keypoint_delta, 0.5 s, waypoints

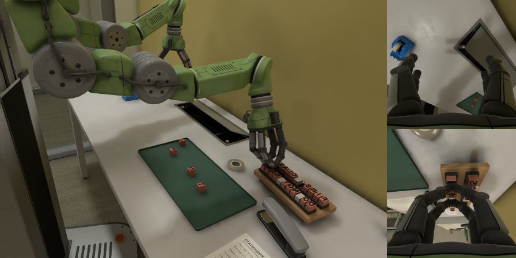R 238 423 615, 21 88 -42, 90 -1 44, 0, tips 18 -5 146, 18 7 146, -18 6 147, -18 -6 147. L -69 342 1150, 0 100 0, 95 0 -31, 126, tips 18 74 147, 18 -74 147, -18 -74 147, -18 74 147. Base. Camera 504, 3 48 88, 100 -6 0

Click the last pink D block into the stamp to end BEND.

R504493501498500500498500500t501528481i500459470m500458467r500542467 L503501500499500500499499500 B500500500
